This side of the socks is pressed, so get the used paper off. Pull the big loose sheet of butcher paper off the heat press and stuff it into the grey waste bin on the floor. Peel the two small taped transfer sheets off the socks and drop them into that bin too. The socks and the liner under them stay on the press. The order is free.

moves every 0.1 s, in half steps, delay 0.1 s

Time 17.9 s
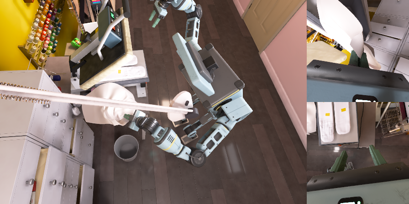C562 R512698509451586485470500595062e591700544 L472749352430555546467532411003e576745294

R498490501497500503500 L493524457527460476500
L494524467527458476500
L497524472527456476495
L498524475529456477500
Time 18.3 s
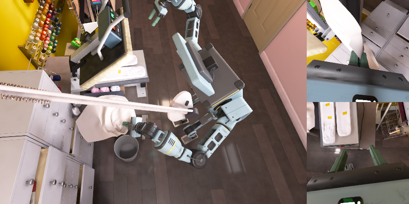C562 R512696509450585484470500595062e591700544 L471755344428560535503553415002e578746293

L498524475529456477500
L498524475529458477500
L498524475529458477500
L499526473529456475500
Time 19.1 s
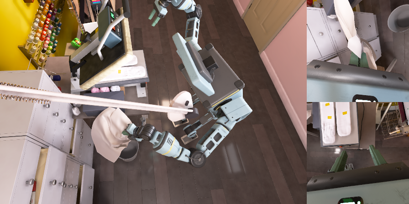C562 R512696509450585484470500595062e591700544 L471765332434573518567567468002e576749296

L502526478529456477500
L501528482528454479500
L501530488528456480500
L501534498527454482500
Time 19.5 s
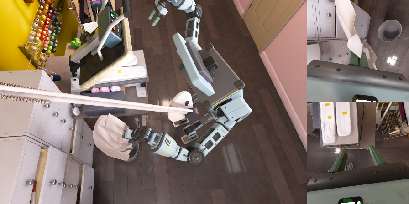C562 R512696509450585484470500595062e591700544 L471771329442580514581558506002e574750298

L501538502525452484500
L500538508525450484500
L501538513524450486500
L500540515524450486500
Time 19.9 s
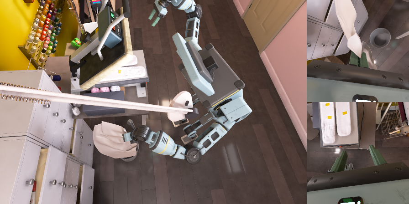C562 R512696509450585484470500595062e591700544 L472780330447584508577544546002e572753302

L502542515524450486500
L503540513524448486500
L503542513524448486500
L500542515524450486500
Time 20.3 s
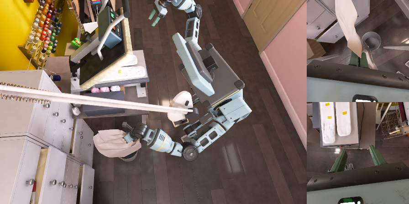C562 R512696509450585484470500595062e591700544 L472789333454589505557525578002e569758307

L502540515524450486500
L502540515522450485500
L502540515522450487500
L502536515521456489500
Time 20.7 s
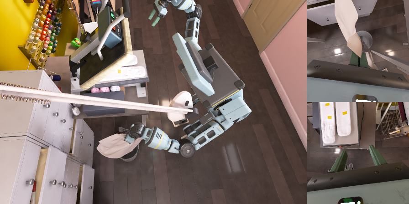C562 R512696509450585484470500595062e591700544 L473798337462592504525506597002e567761312

L503530511519462491500
L502520509513472491500
L500514506508482494500
L499506504
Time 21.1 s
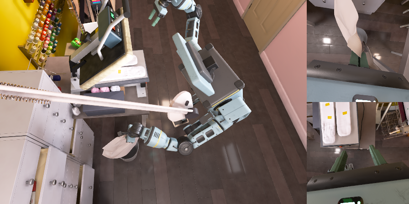C562 R512696509450585484470500595062e591700544 L473802339466594506503495600002e566764316

hold
hold
hold
hold
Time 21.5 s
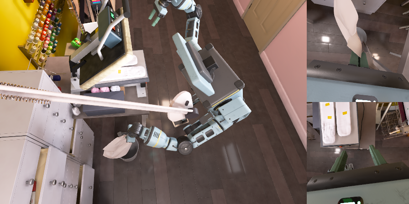C562 R512696509450585484470500595062e591700544 L473803339466594506503495600002e566764316

hold
hold
hold
hold
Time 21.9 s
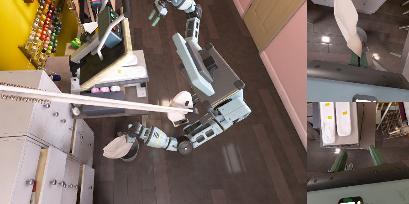C562 R512696509450585484470500595062e591700544 L473803339466594506503495600002e566764316

hold
hold
hold
hold
hold
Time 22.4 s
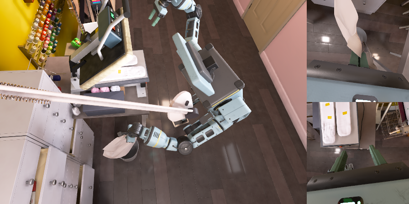C562 R512696509450585484470500595062e591700544 L473803339466594506503495600002e566764316

hold
hold
hold
hold
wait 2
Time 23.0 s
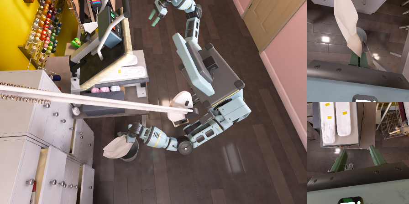C562 R512696509450585484470500595062e591700544 L473803339466594506503495600002e566764316

hold
hold
hold
hold
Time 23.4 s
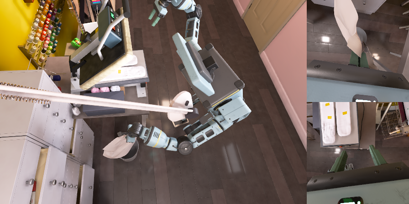C562 R512696509450585484470500595062e591700544 L473803339466594506503495600002e566764316

hold
hold
hold
hold
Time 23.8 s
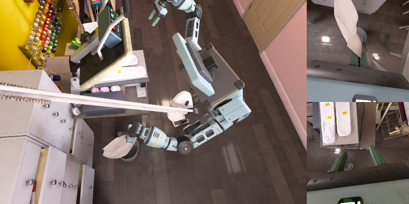C562 R512696509450585484470500595062e591700544 L473803339466594506503495600002e566764316

hold
hold
hold
hold
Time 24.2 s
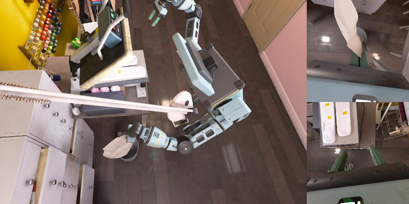C562 R512696509450585484470500595062e591700544 L473803339466594506503495600002e566764316

hold
hold
hold
hold
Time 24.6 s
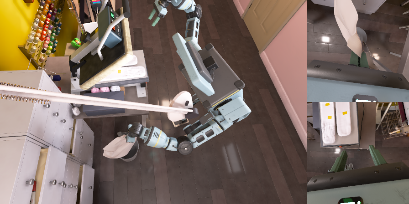C562 R512696509450585484470500595062e591700544 L473803339466594506503495600002e566764316

hold
hold
hold
hold
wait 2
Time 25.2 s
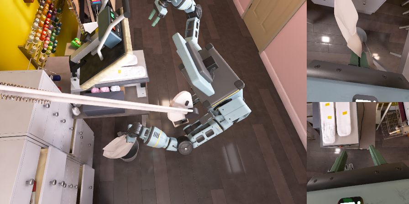C562 R512696509450585484470500595062e591700544 L473803339466594506503495600002e566764316

hold
hold
hold
hold
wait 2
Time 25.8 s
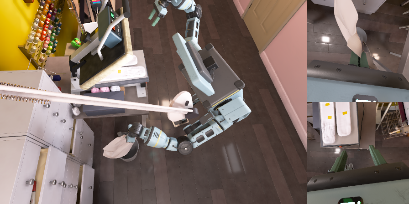C562 R512696509450585484470500595062e591700544 L473803339466594506503495600002e566764316

hold
hold
hold
hold
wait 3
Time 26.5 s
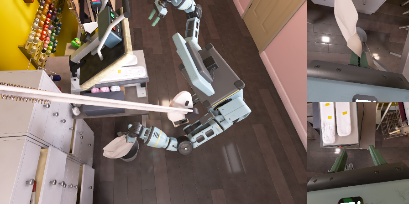C562 R512696509450585484470500595062e591700544 L473803339466594506503495600002e566764316

hold
hold
hold
hold
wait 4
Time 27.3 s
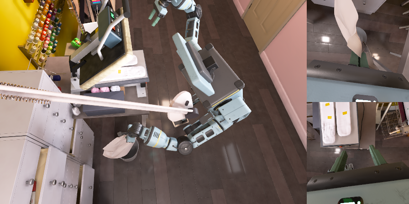C562 R512696509450585484470500595062e591700544 L473803339466594506503495600002e566764316

hold
hold
hold
hold
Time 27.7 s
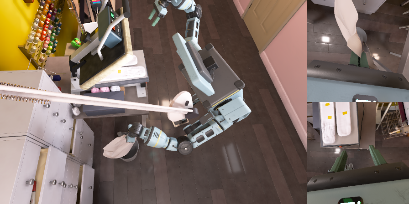C562 R512696509450585484470500595062e591700544 L473803339466594506503495600002e566764316

hold
hold
hold
hold
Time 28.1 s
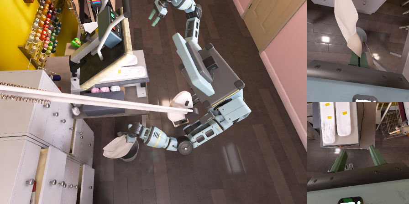C562 R512696509450585484470500595062e591700544 L473803339466594506503495600002e566764316

hold
hold
hold
hold
hold
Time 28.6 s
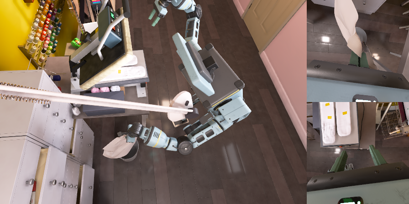C562 R512696509450585484470500595062e591700544 L473803339466594506503495600002e566764316

hold
hold
hold
hold
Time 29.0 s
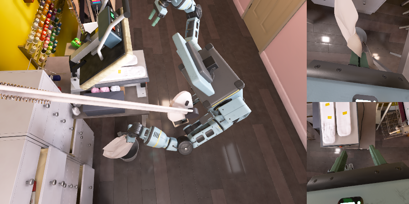C562 R512696509450585484470500595062e591700544 L473803339466594506503495600002e566764316

hold
hold
hold
hold
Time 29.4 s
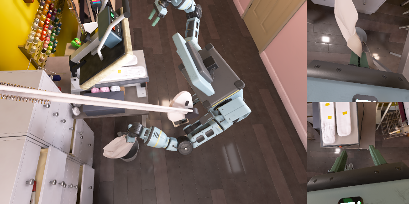C562 R512696509450585484470500595062e591700544 L473803339466594506503495600002e566764316

hold
hold
hold
hold
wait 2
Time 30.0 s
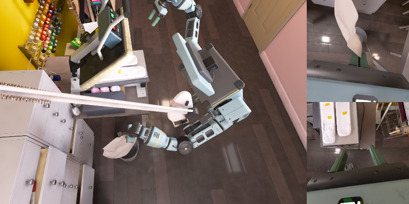C562 R512696509450585484470500595062e591700544 L473803339466594506503495600002e566764316

hold
L499502504499504502500
L496504507497510503500
L493508513493518504500
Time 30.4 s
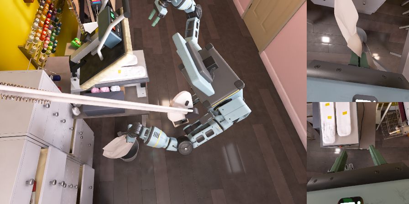C562 R512696509450585484470500595062e591700544 L473803339466594506505495600002e566764316

L489510520488524505500
L488512524486528507500
L486512523488532507500
L486512521488532507500
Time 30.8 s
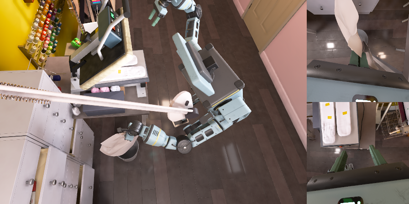C562 R512696509450585484470500595062e591700544 L470805343463593505524504597002e564764319

L489510520488528507500
L492508516490520506500
L493506511495514503500
L497502505498508501500
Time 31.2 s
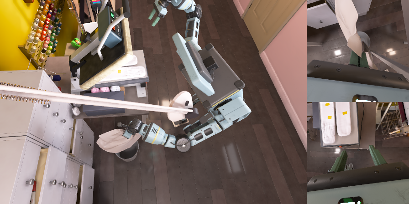C562 R512696509450585484470500595062e591700544 L468807347460592505541513590002e563764320

L499500502
hold
hold
hold
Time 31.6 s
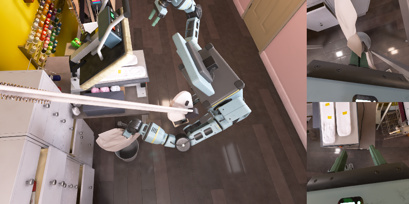C562 R512696509450585484470500595062e591700544 L468808348460591505543514589002e563764320

hold
hold
hold
hold
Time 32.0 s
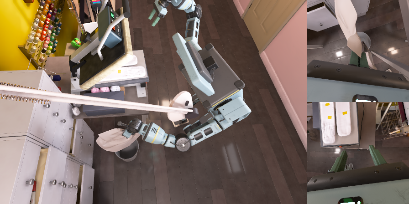C562 R512696509450585484470500595062e591700544 L468808348460591505543514589002e563764320

L500508500498500501500
L498518501497500505500
L496528501496500509500
L496534501495502511500
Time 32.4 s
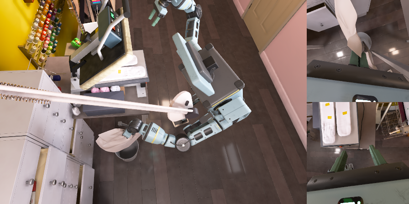C562 R512696509450585484470500595062e591700544 L467810348458590504542516589002e564766320

L498530501496502509500
L498522501496500507500
L498510499
hold
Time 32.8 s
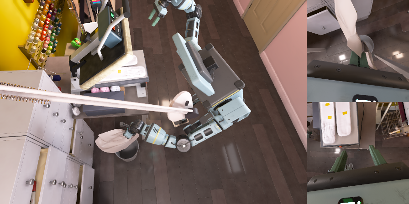C562 R512696509450585484470500595062e591700544 L467816348452588501542522588002e566769320

hold
hold
hold
R500504500 L500506500
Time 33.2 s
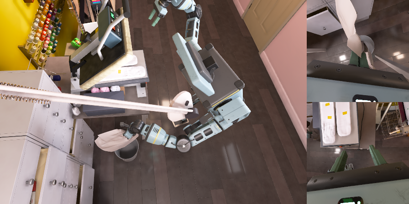C562 R512696509450585484470500595062e591700544 L467816348452588501542522588002e566769320

R500512500e493518502 L500514500e498512499
R498522499e489530503 L500524500e497522497
R498530499e489538501 L500532500e497530495
R498536499e489544501 L500536500e495534495
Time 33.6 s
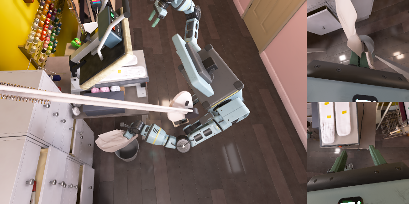C562 R512700509450585484470500595062e589706545 L467820348452588501542522588002e566773320

R498544499e489550503 L502546501e497540495
R500546500e491550502 L500546500500500500500e497540495
R500544500e494548500 L500544500e495540495
R500540500e492544498 L500540500e495542495
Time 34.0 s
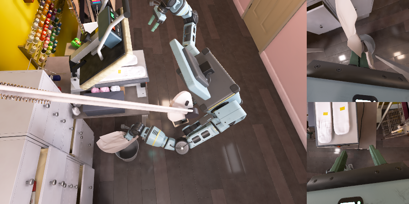C562 R511710509450585484470500595062e587717546 L467830348452588501541521588002e565782318

R498538499e492542498 L500538500e495542495
R498538499e495540497 L500538500e496540493
R500536500e495538497 L500536500e494538492
R501534498e493540496 L500536500e494540492
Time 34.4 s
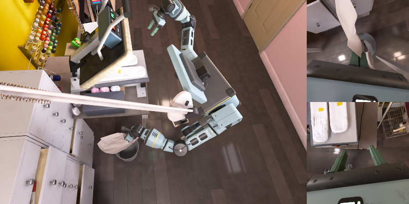C562 R511718509450585484470500595062e586726545 L467839348452588501541521588002e565791317

R501538498e493542496 L501538498e494542492
R500538500e493542496 L501538498501500498500e494542492
R499540502e493544496 L500540500e494544492
R500540500e493544494 L499540502e494546490
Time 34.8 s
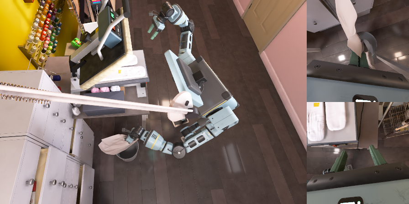C562 R511726509450585484470500595062e585736545 L467847348453588501542521589002e563801315

R500538500502500499500e493544494 L498538499e495548488
R500540500e491546494 L498540499e495550488
R498540499e493548494 L500540500e495550488
R500542500e495550495 L500542500e495550488
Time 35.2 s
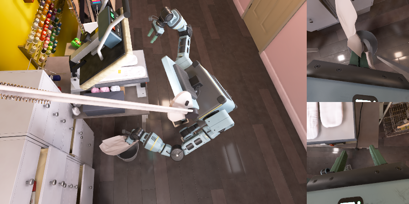C562 R511735509450586485470500595062e583746543 L467856348453588502542521589002e562811313

R500540500e493550494 L501540498e493550488
R500540500e493550494 L500540500e493550488
R500540500e493550494 L498540499e493550488
R500544500e495554495 L500542500e492552490
